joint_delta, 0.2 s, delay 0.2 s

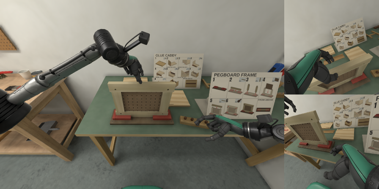R joints -37 47 31 123 -83 58 -169, 336 -275 137, -10 75 -66, 99 5 -9, 67, tips 15 6 124, 24 88 126, 7 88 126, -10 40 66, -21 39 60. L joints 76 36 -61 111 54 -79 74, 508 10 310, 4 -38 -93, -100 0 -4, 42, tips 15 -19 124, 24 -75 125, 7 -76 126, -10 -40 66, -21 -40 59. Torso joints 342. Base. Head 0 39. Camera 103 0 558, 75 0 -66, 0 -100 0

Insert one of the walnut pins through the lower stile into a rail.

R500500500500500500500499t500500500i500500500m500501500r500500500l500500500 L500500500500500500500524t500530499i492470499m499532454r500500500l500500500 B500500500 E500500
